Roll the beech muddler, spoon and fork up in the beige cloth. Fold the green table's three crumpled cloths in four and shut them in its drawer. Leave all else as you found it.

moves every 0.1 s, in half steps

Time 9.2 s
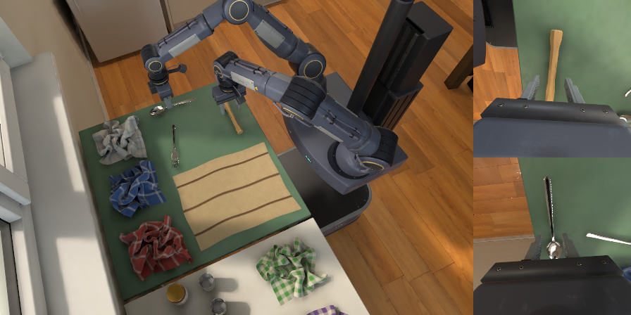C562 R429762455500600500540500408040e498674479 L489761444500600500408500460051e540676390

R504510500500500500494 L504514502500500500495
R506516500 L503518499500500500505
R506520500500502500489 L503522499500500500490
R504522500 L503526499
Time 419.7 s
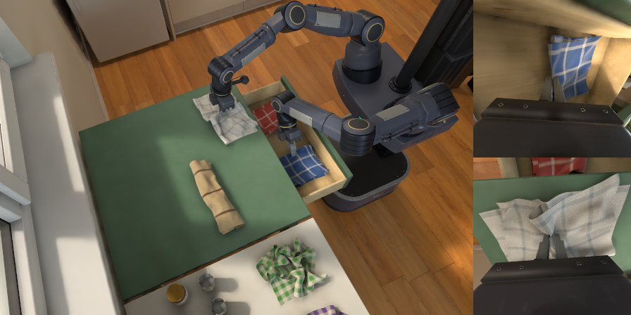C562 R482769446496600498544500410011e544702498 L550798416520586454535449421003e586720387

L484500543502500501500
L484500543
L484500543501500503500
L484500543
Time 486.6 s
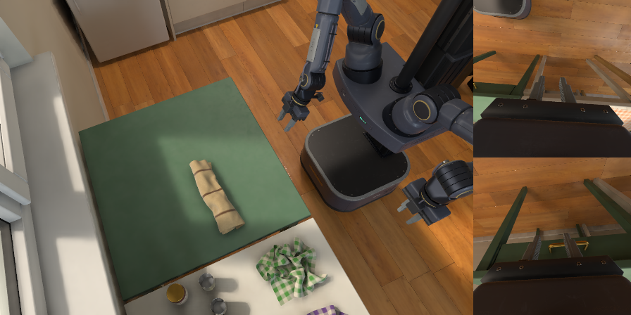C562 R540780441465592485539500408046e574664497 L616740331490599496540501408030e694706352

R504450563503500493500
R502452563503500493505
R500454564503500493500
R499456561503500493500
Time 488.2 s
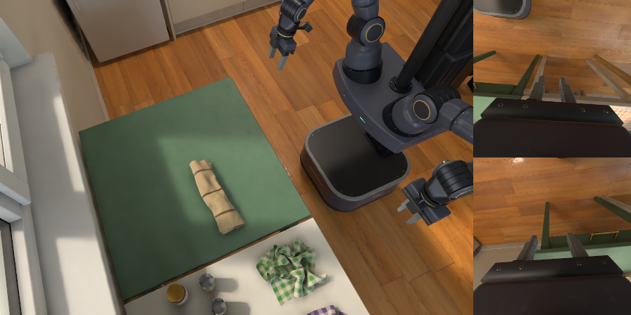C562 R533749490480598491539499408060e598654540 L616740331490599496540501408030e694706352

R496494511
hold
R501500503
hold
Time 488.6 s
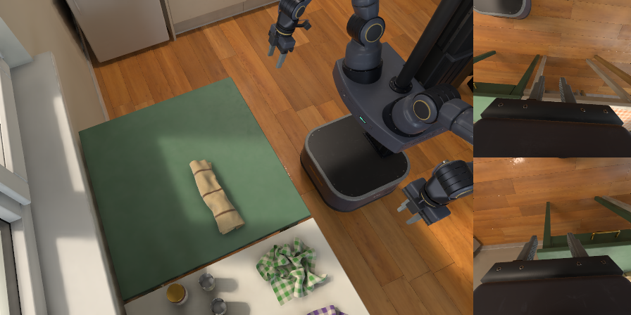C562 R532748492480598491539499408060e598654540 L616740331490599496540501408030e694706352

hold
hold
hold
hold
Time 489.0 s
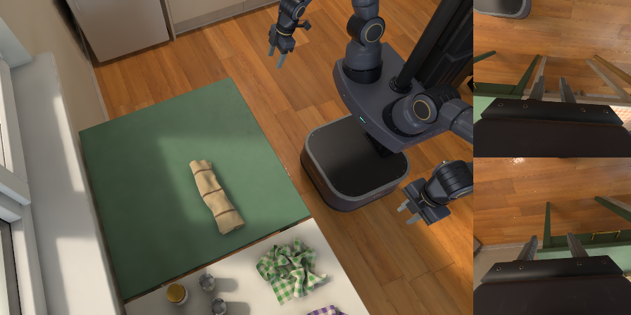C562 R532748492480598491539499408060e598654540 L616740331490599496540501408030e694706352

hold
hold
hold
hold
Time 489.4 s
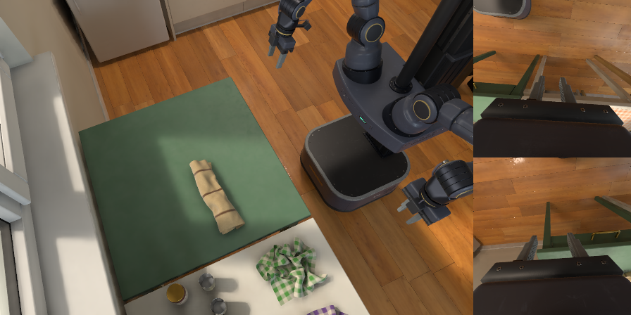C562 R532748492480598491539499408060e598654540 L616740331490599496540501408030e694706352

done
